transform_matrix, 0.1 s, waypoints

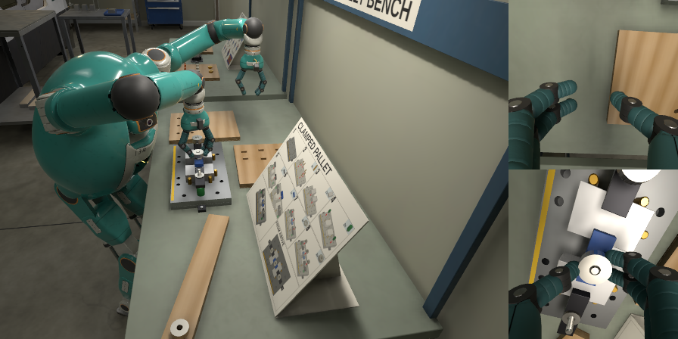R 350 -25 93, 0 0 -100, 66 75 1, 26, tips 0 -22 145, 12 21 147, -12 22 146. L 418 345 177, -1 0 -100, -90 -44 1, 36, tips 0 28 146, 12 -26 146, -12 -26 147. Base. Camera 769 -869 663, -21 80 -56, 96 28 3
right matrix: -0.755 0.656 0.005 0.350 0.656 0.755 0.003 -0.025 -0.002 0.005 -1.000 0.093; gripper: 0.026; thumb: 0.000 -0.022 0.145; index: 0.012 0.021 0.147; middle: -0.012 0.022 0.146
left matrix: 0.445 -0.896 -0.009 0.418 -0.896 -0.445 -0.001 0.345 -0.004 0.008 -1.000 0.177; gripper: 0.036; thumb: 0.000 0.028 0.146; index: 0.012 -0.026 0.146; middle: -0.012 -0.026 0.147
base: 0.000 0.000 0.000

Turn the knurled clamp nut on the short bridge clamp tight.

right matrix: -0.123 0.992 -0.001 0.349 0.992 0.123 0.005 -0.025 0.005 -0.001 -1.000 0.093; gripper: 0.012; thumb: 0.000 -0.003 0.138; index: 0.012 0.006 0.142; middle: -0.012 0.007 0.142
left matrix: 0.450 -0.893 -0.003 0.418 -0.893 -0.450 0.002 0.345 -0.003 0.002 -1.000 0.176; gripper: 0.037; index: 0.012 -0.027 0.147; middle: -0.012 -0.027 0.147
